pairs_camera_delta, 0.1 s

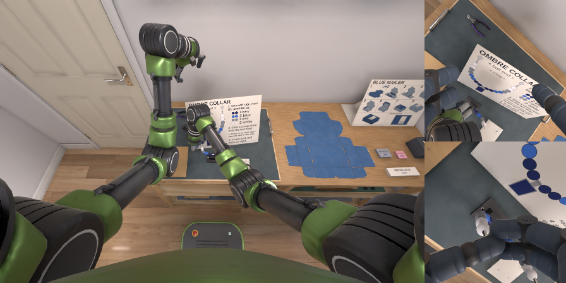R -61 9 901, 14 28 95, 53 -83 17, 0, tips 0 -1 123, 12 4 127, -12 7 129. L -89 -270 663, -7 10 99, 82 -56 11, 72, tips 0 45 145, 12 -43 147, -12 -44 146. Base. Camera 1769, 0 -50 -87

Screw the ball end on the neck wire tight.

R: position x=+0 y=+3 z=+0 rotation rx=-0.1 ry=+0.1 rz=+0.0 grip=+16 thumb thumb_x=+0 thumb_y=-18 thumb_z=+7 index index_x=+0 index_y=+11 index_z=+3 middle middle_x=+0 middle_y=+9 middle_z=+2 | L: position x=+0 y=+0 z=-1 rotation rx=+0.0 ry=+0.0 rz=+0.0 grip=-1 thumb thumb_x=+0 thumb_y=+0 thumb_z=+0 index index_x=+0 index_y=+0 index_z=+0 middle middle_x=+0 middle_y=+0 middle_z=+0 | base forward=+0 left=+0 turn_left=+0.0
